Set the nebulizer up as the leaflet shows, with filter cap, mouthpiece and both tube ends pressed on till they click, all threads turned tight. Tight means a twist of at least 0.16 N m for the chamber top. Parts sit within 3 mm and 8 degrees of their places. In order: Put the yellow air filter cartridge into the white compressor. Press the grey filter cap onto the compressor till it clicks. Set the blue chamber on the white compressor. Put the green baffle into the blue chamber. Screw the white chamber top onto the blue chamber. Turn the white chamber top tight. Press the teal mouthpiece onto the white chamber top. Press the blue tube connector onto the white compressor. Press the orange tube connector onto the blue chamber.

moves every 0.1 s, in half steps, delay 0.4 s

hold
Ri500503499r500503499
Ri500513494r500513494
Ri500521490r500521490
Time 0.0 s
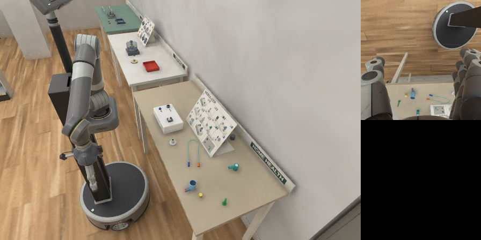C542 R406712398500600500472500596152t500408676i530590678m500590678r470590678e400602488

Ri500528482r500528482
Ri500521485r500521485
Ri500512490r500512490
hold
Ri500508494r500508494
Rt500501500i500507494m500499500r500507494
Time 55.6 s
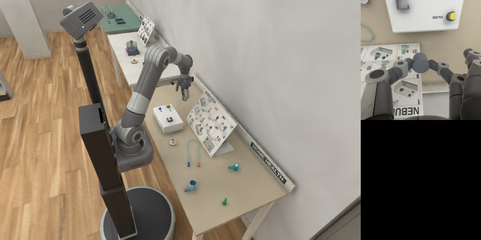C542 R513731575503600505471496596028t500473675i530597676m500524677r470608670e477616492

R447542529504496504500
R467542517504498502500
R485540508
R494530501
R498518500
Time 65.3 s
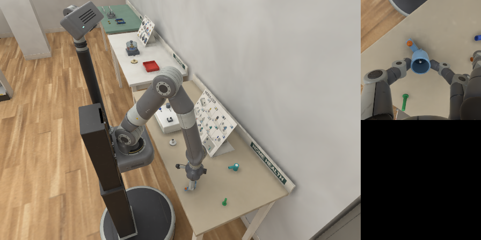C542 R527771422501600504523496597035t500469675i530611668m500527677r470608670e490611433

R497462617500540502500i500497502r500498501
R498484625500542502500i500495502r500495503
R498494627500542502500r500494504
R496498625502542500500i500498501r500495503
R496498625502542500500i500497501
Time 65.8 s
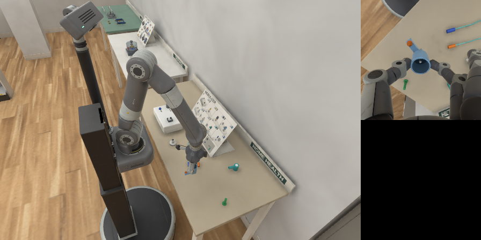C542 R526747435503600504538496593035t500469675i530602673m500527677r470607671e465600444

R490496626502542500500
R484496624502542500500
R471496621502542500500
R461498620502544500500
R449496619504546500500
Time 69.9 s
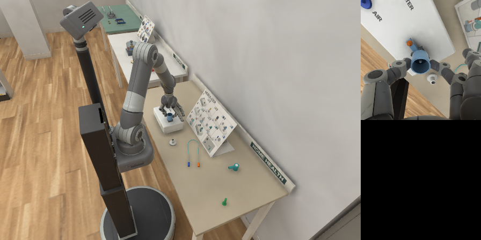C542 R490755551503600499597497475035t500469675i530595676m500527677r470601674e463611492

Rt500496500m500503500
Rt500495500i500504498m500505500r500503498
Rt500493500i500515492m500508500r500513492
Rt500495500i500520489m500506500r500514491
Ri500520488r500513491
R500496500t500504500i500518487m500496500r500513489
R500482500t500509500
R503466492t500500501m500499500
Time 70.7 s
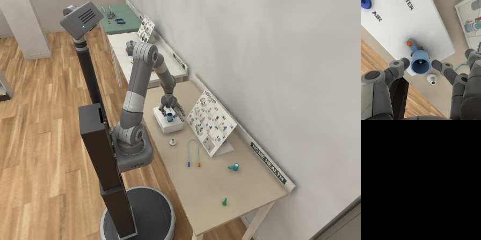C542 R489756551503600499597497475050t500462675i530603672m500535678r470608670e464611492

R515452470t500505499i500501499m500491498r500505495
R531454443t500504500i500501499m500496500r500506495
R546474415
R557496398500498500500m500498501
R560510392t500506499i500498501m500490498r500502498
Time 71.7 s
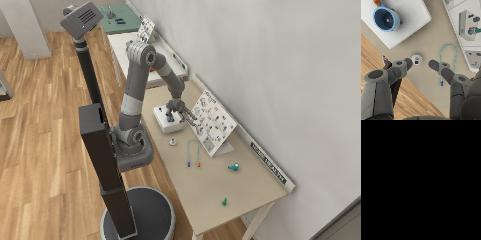C542 R504747523503600500597497476031t500471675i530623658m500525677r470623659e462603474

R558514390
R558514392498500498500
R558514392498498498500
R558514392
R558514392
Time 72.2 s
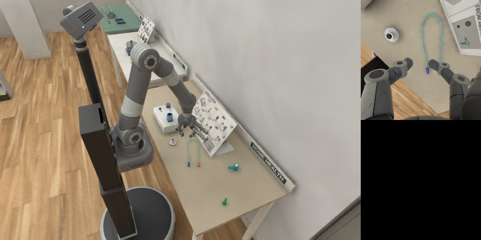C542 R520751493503600500597497478034t500470676i530625656m500527678r470625657e467602464

R558514390498498498500
R558514392
R558514392
R558514392500498498500
R558514392
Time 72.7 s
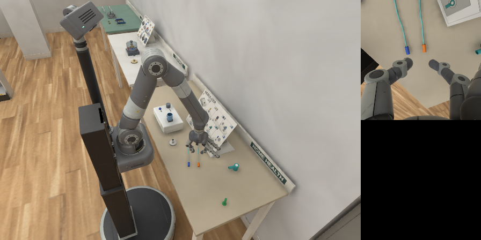C542 R536755463504600500598496479034t500470676i530625657m500528678r470625657e477604457

R558514392
R556514394498498498500
R553514400
R548512409
R541510422
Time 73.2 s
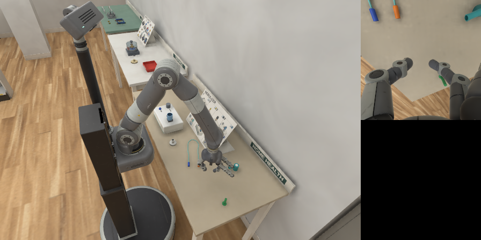C542 R551759435504600500598496481034t500470676i530625657m500528678r470625657e491610445

R536508434
R529506447500498498500
R522504458
R513504473
R509502485
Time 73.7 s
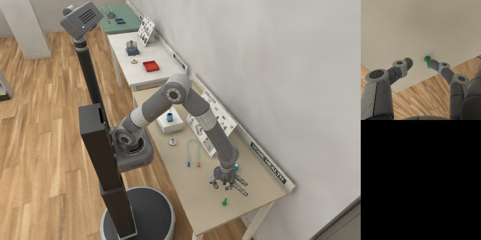C542 R566763407504600499598496482034t500470676i530625657m500528678r470625657e502619432

R505500493
hold
hold
R500508500t500502500m500498500
R500518500t500506500m500494500
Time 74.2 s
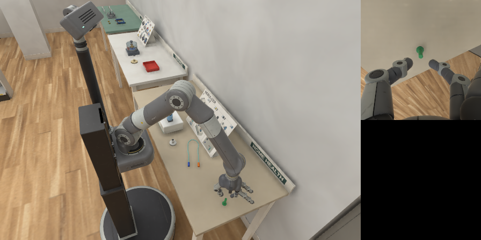C542 R571764398505600500598495483034t500470676i530625657m500528678r470625657e505623426

R500528500
R500532500498500498500t500505500m500494500
R500532500t500505500m500494500
R502528500t500505500m500494500
R500522500t500505500m500494500
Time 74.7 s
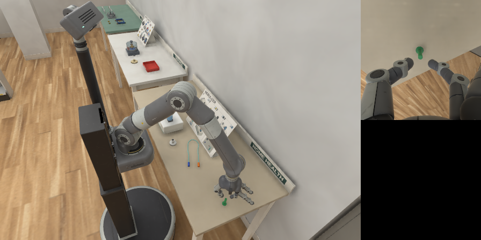C542 R571766398505600499598495483029t500473676i530625657m500525678r470625657e506624426

R500516500t500505500m500494500
Rt500505500m500494500
Rt500505500m500494500
Rt500504498m500493497
Rt500510495i500496503m500483491r500494505
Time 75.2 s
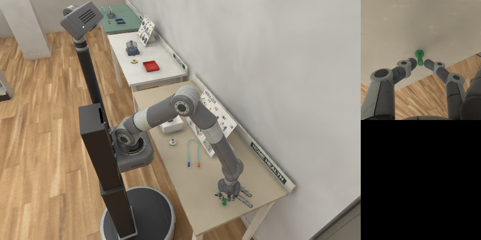C542 R571774398506600499598494483013t500480676i530625657m500516678r470625657e510628424

Rt500517492i500493506m500473486r500493506
Rt500518491i500493506m500472485r500493506
R498498500t500518492i500492506r500492506
R496486504i500492506r500492506
R493474515i500492506r500492506
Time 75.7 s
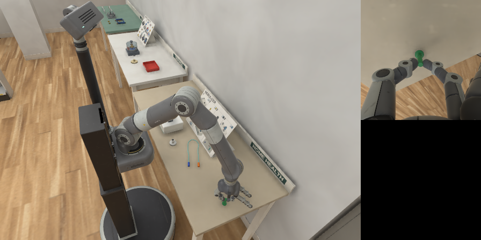C542 R571775398506600499598494483007t500483676i530622659m500513678r470622659e510629424

R480466540i500492505r500492505
R462466568i500492505r500492505
R452468591i500493505r500493504
R445470602i500492504r500492504
R442472606i500495503
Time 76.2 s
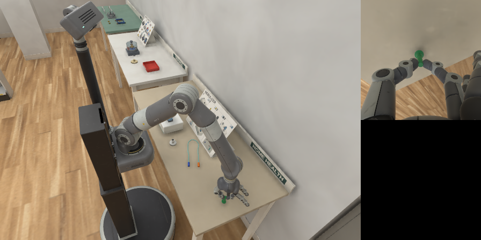C542 R570771400506600499598494483006t500483675i530612668m500513678r470611668e509627426

R442472608i500500499r500494503
R442472608i500498501r500494503
R442474606
R444474606
R444472608
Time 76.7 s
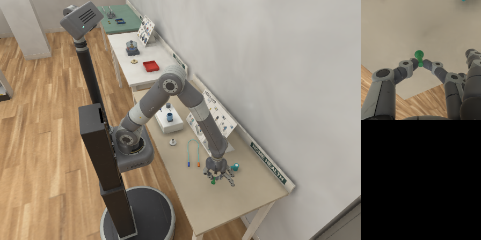C542 R557763424507600498598493483006t500483675i530600674m500513678r470600674e497614440

R444472608
R444474606500498502500
R442474606
R442474606
R444472608
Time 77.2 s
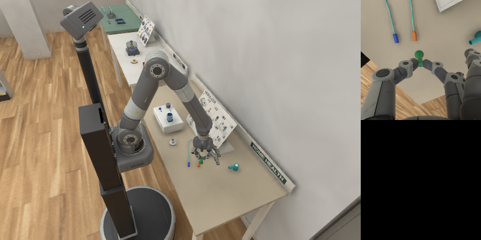C542 R540754457507600498598493483006t500483675i530599675m500513678r470595676e480605454

R442474608
R442474606
R444472606
R444472608
R442474608
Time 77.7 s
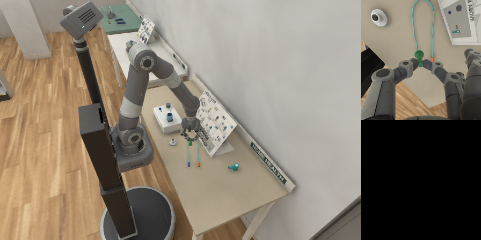C542 R523747487506600498598493484006t500483675i530599675m500513678r470595676e465601460

R442474606
R444474606502498502500
R447476599
R450478591
R456484581
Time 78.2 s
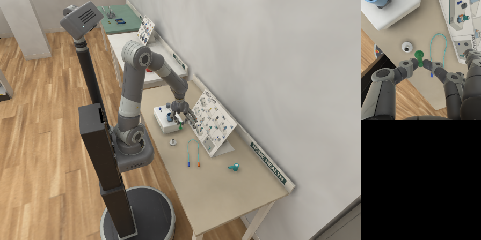C542 R509740514506600498598493484006t500483675i530599675m500513678r470595676e458600465

R463492570
R471504555
R480512540
R488516523
R495516511
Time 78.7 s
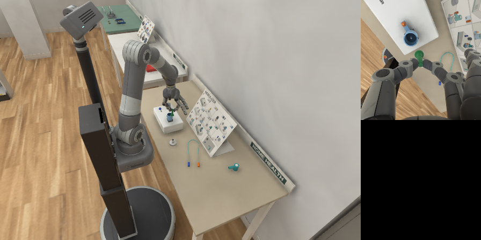C542 R493734543506600498599494484006t500483675i530598675m500513678r470595676e457602473

R498510502
hold
R500500498
hold
hold
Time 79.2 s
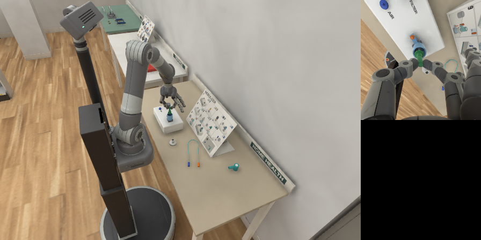C542 R489737551506600498599494484006t500483675i530598675m500513678r470595676e459605481

R502508500500500498500
R502516498
R500522498
R500526498
R500520500500500498500
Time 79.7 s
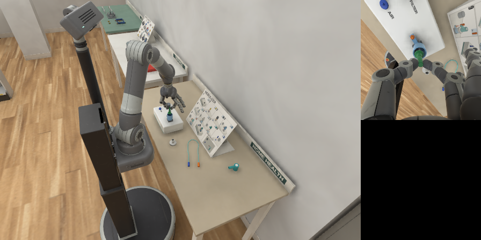C542 R489737551506600499599494484006t500483675i530599675m500513678r470595676e459605481

R500512500
R500504500500500500500
hold
hold
R500500498
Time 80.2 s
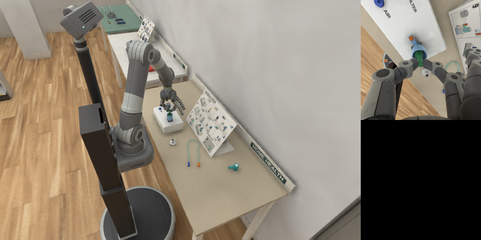C542 R490743551507600498599493485006t500483675i530598675m500513678r470595676e460606484

hold
R500502500
R500506500
R500508500
R500510500
R500512498
R500512498
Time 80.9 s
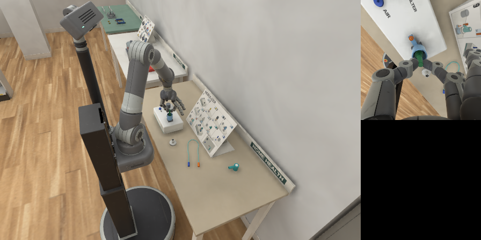C542 R490744551507600498599493485006t500483675i530598675m500513678r470595676e460607485

R500510500
R500510500
R500510500
R500510500
hold
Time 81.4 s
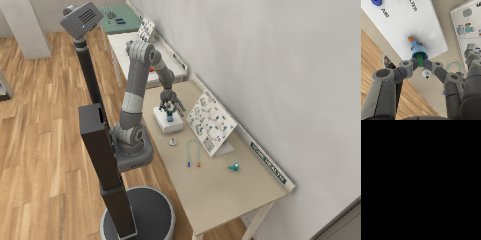C542 R490747551507600498599493484006t500483675i530598675m500513678r470595676e461608486

R500500500
hold
hold
hold
hold
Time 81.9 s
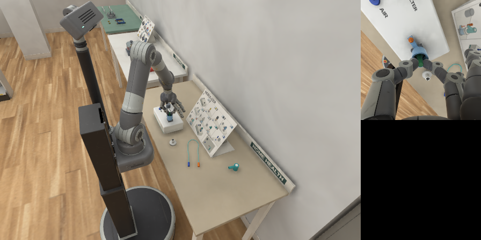C542 R490749551507600498599493485006t500484675i530598675m500513678r470595676e461608488

hold
R500498500t500515494i500499500m500475488
Rt500506498m500489496
R500498500t500499500i500501500m500501500
Rt500498500i500501500m500502500
Rt500497500m500503500
Rt500496499m500503499
Rt500493500i500510494m500508500r500512493
Rt500495500i500514491m500507500r500517491
Ri500515490m500505500r500517490
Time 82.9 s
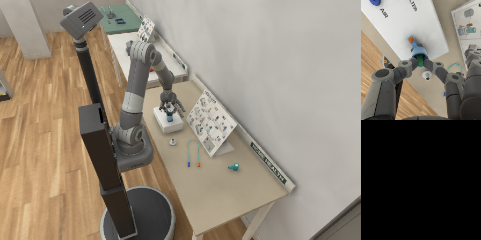C542 R490748551507600498599493485010t500481675i530599675m500515678r470595676e461608488

R502496498t500496501i500514490m500504500r500516489
R502484498500496500500t500489501i500513490m500511500r500514490
R500472496500490500500i500510492r500511491
R501472486500468500500t500491500i500506495r500507494
R504480476500444500500i500503497
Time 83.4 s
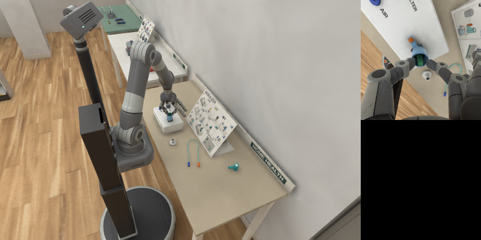C542 R490748551507600498599493485024t500476675i530612667m500522678r470611668e461608487

R505492469500428500500
R505502467500418500500
R507506465500416500500
R507508465498416500500
R507510465498416502500
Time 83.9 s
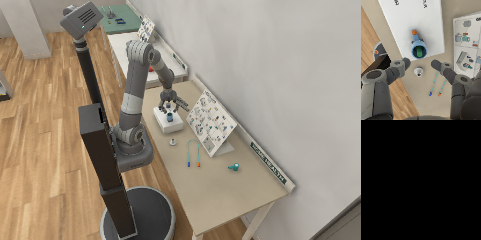C542 R490743548507600500599493509044t500465676i530624658m500533678r470624658e460605481

R507510467498416502500
R507510465500416500500
R505510465500414500500
R505510465498414500500
R507510467498416500500
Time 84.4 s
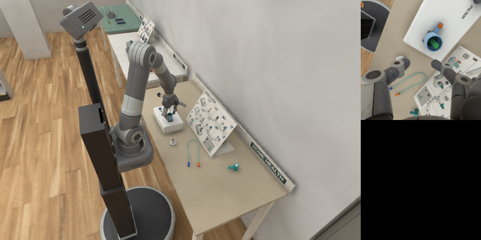C542 R492745537504600505554493584046t500464676i530624657m500533678r470624657e463603473

R507510467498416500500
R507510465498416500500
R507510465500416500500
R507512467500416500500
R505522465498420500500
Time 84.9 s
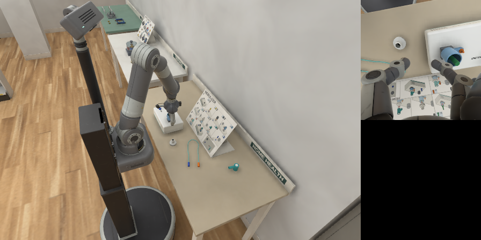C542 R493748528499600506474494596046t500464676i530624657m500533678r470624657e467602467

R505532463498428500500
R507546465498442500500
R507558467500456500500
R504558476500476500500
R502548482500492498500
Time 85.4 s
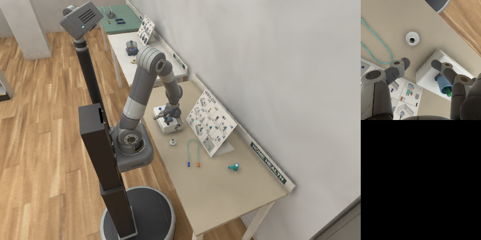C542 R495752518495600503413494548046t500464676i530624657m500533678r470624657e473604462

R501534488
R499522492
R502510496
hold
hold
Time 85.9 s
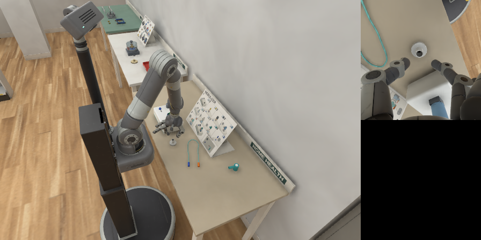C542 R496767511495600502403494522046t500464676i530624657m500533678r470624657e486610465

R500508500t500504500m500496500
R500518500t500505500m500495500
R502528502t500505500m500495500
R502532500t500505500m500495500
R500532500t500505500m500495500
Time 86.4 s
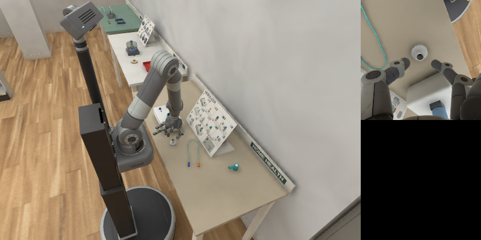C542 R496769510495600502403495522046t500464676i530624657m500533678r470624657e487611467

R498530500500500500500t500505500m500495500
R500522500t500505500m500495500
R500514500t500505500m500495500
R500506500500500500500t500505500m500495500
Rt500505500m500495500
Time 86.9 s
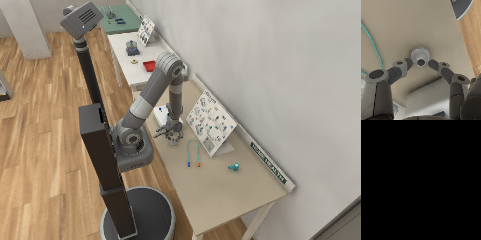C542 R496777511495600501403495522031t500471676i530624657m500526678r470624657e492615473

Rt500501500m500499500
Rt500509497i500497503m500485494r500497503
Rt500518492i500495504m500471486r500495505
Rt500526488i500493506m500461479r500493506
R500498500i500492506m500463480r500492506
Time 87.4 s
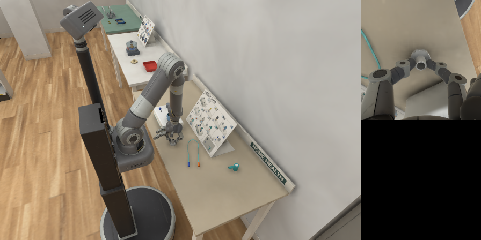C542 R496780511495600501403494522021t500477676i530624657m500521679r470624657e494618477

R500486500i500492506r500492506
R500466500i500492506r500492506
R500438500i500492505r500492505
R498412502500498500500i500492505r500492505
R496394517500488500500i500492505r500492505
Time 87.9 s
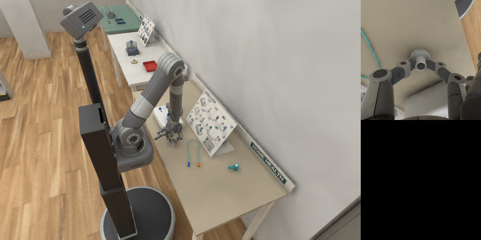C542 R496779511495600501403494522017t500479675i530617663m500518677r470616664e494618477

R493388537500476502500i500492505r500492505
R488398565498462502500i500492505r500492505
R487414590498448502500i500491504r500495503
R483434600500442502500
R483450600500440502500
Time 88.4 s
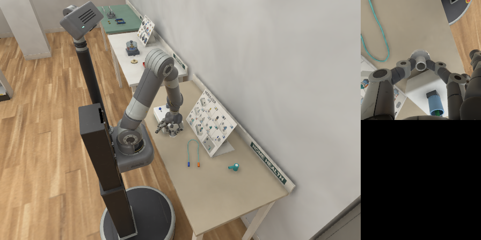C542 R496757513496600501401496516016t500479675i530605671m500518677r470605671e482607462

R485462590500446502500
R488474580500456500500
R490490563500466500500
R492504547500476500500
R497512526502488500500
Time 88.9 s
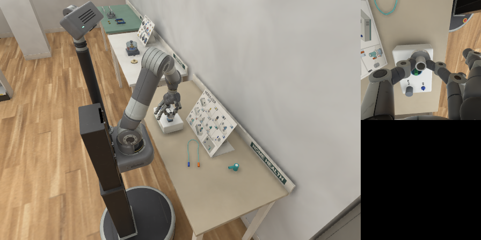C542 R492737538495600498406495466016t500479675i530595676m500518677r470599675e478605462

R497514512502496500500
R498510502
hold
hold
hold
